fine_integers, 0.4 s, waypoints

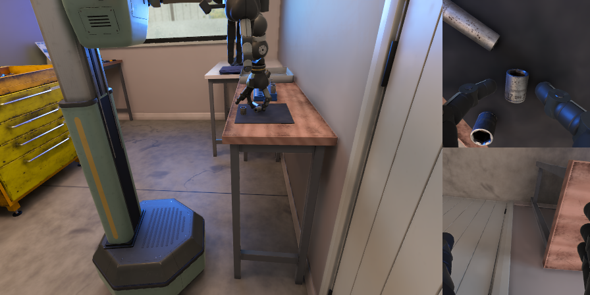R 436 -313 1063, 0 0 -100, 0 100 0, 126, tips 0 -75 145, 23 74 147, 0 74 147, -23 74 147. L 553 71 830, 3 8 -100, 71 -71 -4, 39, tips 0 29 145, 23 -101 131, 0 -28 146, -23 -97 134. Base. Camera 354 -914 1128, 3 90 -44, 100 -5 -5
43561,-31304,106272,-3,-31392,-12,12610,0,-7530,14509,2303,7363,14674,0,7363,14674,-2303,7363,14674,55280,7117,82953,-28442,-11730,-950,3910,0,2903,14485,2303,-10052,13110,0,-2777,14645,-2303,-9681,13425,0,0,0

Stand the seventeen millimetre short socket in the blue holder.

43550,-31351,106270,-12,-31398,2,12610,0,-7528,14510,2303,7360,14675,0,7360,14675,-2303,7360,14675,55922,7884,82753,-29723,-12358,6352,3993,0,2935,14475,2303,-10310,12898,0,-2871,14623,-2303,-10236,12917,24,-9,-1
